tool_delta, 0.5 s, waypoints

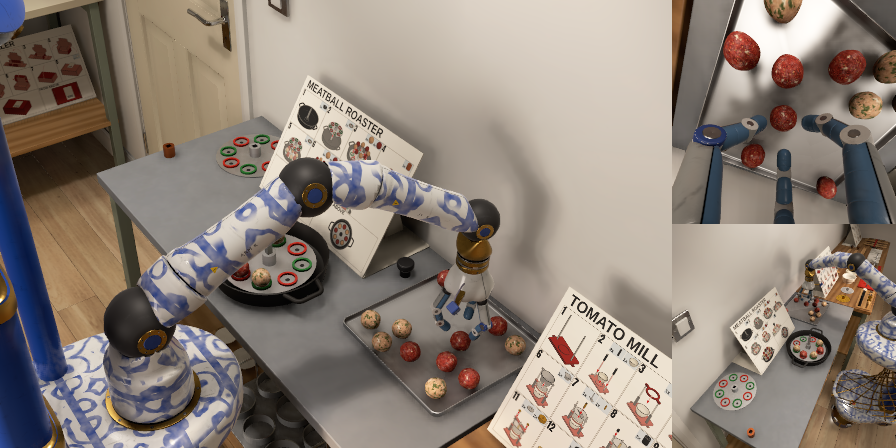R 246 1169 1208, -2 100 0, -56 -1 83, 46, tips 0 -31 147, 27 16 146, -27 16 147. Base. Camera 1235, 0 61 79, 100 0 0

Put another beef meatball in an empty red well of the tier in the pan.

R501499540500500500492t500505500i496498500m504498500 B500500500
